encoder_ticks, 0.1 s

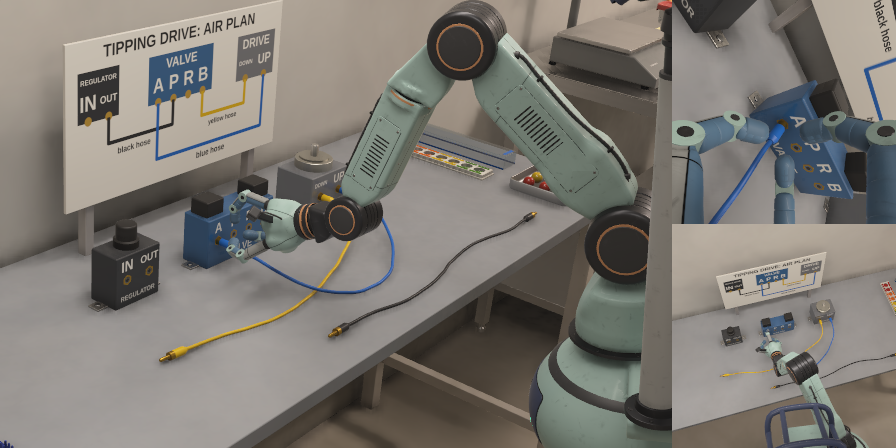R joints 5 35 119 14 -47 56, 616 -103 939, 87 -26 -42, -5 -89 45, 30, tips 0 -23 133, 20 12 132, -20 12 133. Torso joints 268. Base. Camera 76 1590 1769, 19 -89 -41, -96 -25 9
2104,2443,3400,2211,1509,2683,30,0,-23,133,20,12,132,-20,12,133,268,0,0,2048

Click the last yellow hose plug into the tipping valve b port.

2111,2403,3410,2089,1589,2728,30,0,-23,132,20,12,132,-20,12,133,268,0,0,2048
